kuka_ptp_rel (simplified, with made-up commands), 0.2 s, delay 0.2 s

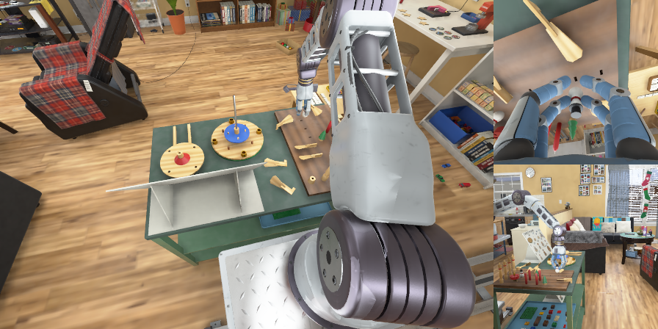R joints 18 66 67 -11 47 7, 894 -250 81, -4 -14 -99, 96 -29 0, 13, tips 18 -14 147, 18 14 146, -18 15 147, -18 -16 147. Torso joints 504. Base. Camera 230 174 704, 55 -13 -82, -22 -98 0

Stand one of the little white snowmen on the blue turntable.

PTP_REL {A1 -3.42, A2 -1.06, A3 0.88, A4 2.00, A5 2.40, A6 17.39}
GRIP(13.4)
SET_middle({middle_x 0.0, middle_y -1.4, middle_z -1.8})
SET_ring({ring_x 0.0, ring_y 0.3, ring_z -1.0})
